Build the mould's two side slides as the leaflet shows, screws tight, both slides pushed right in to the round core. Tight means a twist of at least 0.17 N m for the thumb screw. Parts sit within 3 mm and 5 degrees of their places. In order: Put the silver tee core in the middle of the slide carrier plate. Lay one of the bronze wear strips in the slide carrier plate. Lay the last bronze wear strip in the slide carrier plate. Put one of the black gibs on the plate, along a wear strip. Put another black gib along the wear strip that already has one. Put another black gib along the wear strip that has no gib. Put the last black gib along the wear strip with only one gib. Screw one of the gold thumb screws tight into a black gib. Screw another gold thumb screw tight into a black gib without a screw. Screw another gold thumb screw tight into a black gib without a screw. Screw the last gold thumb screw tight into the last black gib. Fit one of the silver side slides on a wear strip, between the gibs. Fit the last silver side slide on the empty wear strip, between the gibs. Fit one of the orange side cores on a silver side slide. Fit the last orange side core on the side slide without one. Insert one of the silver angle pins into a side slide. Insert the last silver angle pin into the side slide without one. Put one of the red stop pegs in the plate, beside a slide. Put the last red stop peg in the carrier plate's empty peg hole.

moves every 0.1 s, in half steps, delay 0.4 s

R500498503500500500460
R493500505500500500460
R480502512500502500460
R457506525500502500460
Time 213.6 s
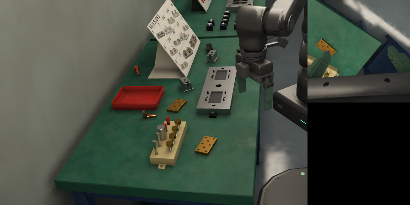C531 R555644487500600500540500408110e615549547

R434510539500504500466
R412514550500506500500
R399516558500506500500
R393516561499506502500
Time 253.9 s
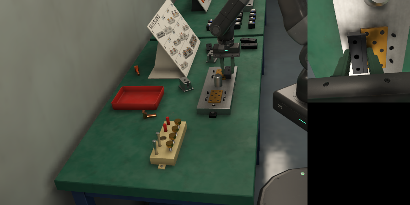C531 R556694630500600500403500525030e588557593

R501502498499500502512
R501502498500500500500
hold
R501492498
R501480498
R503468500
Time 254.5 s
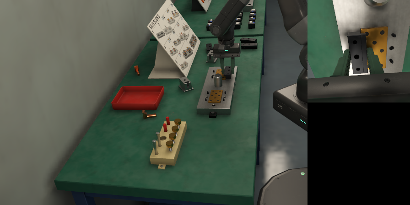C531 R556695630500600499403500525040e588557594

R503460502500498500500
R509454517500490500508
R519452538500478500500
R532458563500464500500
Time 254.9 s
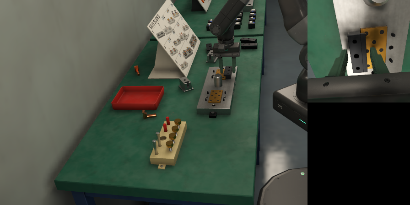C531 R556693630500600499403500525042e590557593

R543468587500450500500
R551480604500442500500
R554488609503438500500
R554496609503436500500
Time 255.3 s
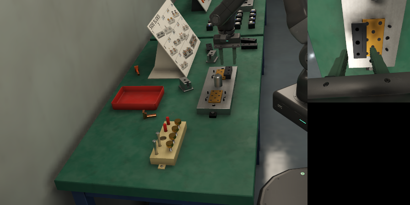C531 R558684634500600499401500517042e597553591

R554500609501436498500
R554504609501438498500
R554508609503438500500
R553512608503436500500
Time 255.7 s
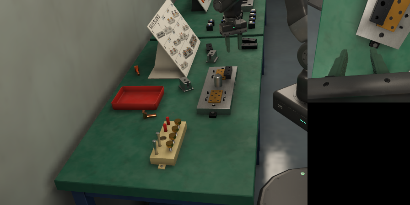C531 R568679656499600499403499476042e602554599

R553518608501436498500
R549528602501442498500
R544538593502448501500
R533544572502458501500
